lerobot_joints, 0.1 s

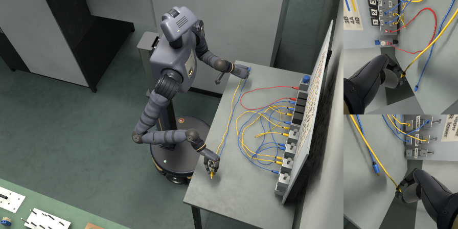R joints -31 30 22 136 4 -64 -19, 371 -464 80, 17 -69 -71, 97 23 0, 2, tips 16 35 124, 16 59 126, 7 45 65, -10 43 58, -22 41 53. L joints 0 22 -39 140 -36 -101 -3, 388 221 94, 20 68 -70, -96 28 0, 2, tips 16 -35 124, 16 -59 126, 6 -44 65, -10 -42 58, -21 -41 53. Torso joints 745. Base. Camera 582 -1163 1689, -27 50 -82, 94 34 -11
{"right_j1.pos": -30.6, "right_j2.pos": 30.0, "right_j3.pos": 22.0, "right_j4.pos": 136.3, "right_j5.pos": 4.2, "right_j6.pos": -64.4, "right_j7.pos": -18.6, "right_grip.pos": 2, "right_thumb_x.pos": 15.7, "right_thumb_y.pos": 34.8, "right_thumb_z.pos": 124.0, "right_index_x.pos": 16.1, "right_index_y.pos": 59.1, "right_index_z.pos": 126.0, "right_middle_x.pos": 6.6, "right_middle_y.pos": 44.7, "right_middle_z.pos": 64.6, "right_ring_x.pos": -9.7, "right_ring_y.pos": 42.8, "right_ring_z.pos": 57.6, "right_little_x.pos": -21.7, "right_little_y.pos": 40.9, "right_little_z.pos": 52.7, "left_j1.pos": -0.3, "left_j2.pos": 21.9, "left_j3.pos": -38.8, "left_j4.pos": 140.1, "left_j5.pos": -35.7, "left_j6.pos": -100.8, "left_j7.pos": -3.1, "left_grip.pos": 2, "left_thumb_x.pos": 16.0, "left_thumb_y.pos": -34.6, "left_thumb_z.pos": 124.3, "left_index_x.pos": 16.0, "left_index_y.pos": -58.9, "left_index_z.pos": 126.0, "left_middle_x.pos": 6.3, "left_middle_y.pos": -44.4, "left_middle_z.pos": 64.9, "left_ring_x.pos": -10.1, "left_ring_y.pos": -42.0, "left_ring_z.pos": 57.8, "left_little_x.pos": -21.5, "left_little_y.pos": -41.3, "left_little_z.pos": 52.7, "t1.pos": 744.5, "forward.pos": 0.0, "left.pos": 0.0, "turn_left.pos": 0.0}

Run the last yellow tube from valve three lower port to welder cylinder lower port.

{"right_j1.pos": -33.1, "right_j2.pos": 36.6, "right_j3.pos": 25.1, "right_j4.pos": 135.4, "right_j5.pos": 14.9, "right_j6.pos": -58.8, "right_j7.pos": -22.7, "right_grip.pos": 0, "right_thumb_x.pos": 16.5, "right_thumb_y.pos": 41.7, "right_thumb_z.pos": 122.0, "right_index_x.pos": 17.1, "right_index_y.pos": 52.1, "right_index_z.pos": 124.0, "right_middle_x.pos": 6.6, "right_middle_y.pos": 44.5, "right_middle_z.pos": 63.9, "right_ring_x.pos": -9.8, "right_ring_y.pos": 43.1, "right_ring_z.pos": 56.8, "right_little_x.pos": -21.4, "right_little_y.pos": 40.9, "right_little_z.pos": 52.9, "left_j1.pos": 4.1, "left_j2.pos": 21.3, "left_j3.pos": -39.5, "left_j4.pos": 140.9, "left_j5.pos": -29.3, "left_j6.pos": -99.1, "left_j7.pos": -8.9, "left_grip.pos": 0, "left_thumb_x.pos": 17.0, "left_thumb_y.pos": -41.6, "left_thumb_z.pos": 122.2, "left_index_x.pos": 16.2, "left_index_y.pos": -51.5, "left_index_z.pos": 123.9, "left_middle_x.pos": 6.2, "left_middle_y.pos": -44.4, "left_middle_z.pos": 65.1, "left_ring_x.pos": -10.2, "left_ring_y.pos": -42.0, "left_ring_z.pos": 57.6, "left_little_x.pos": -21.5, "left_little_y.pos": -41.9, "left_little_z.pos": 52.1, "t1.pos": 744.6, "forward.pos": 0.1, "left.pos": 0.0, "turn_left.pos": 0.0}
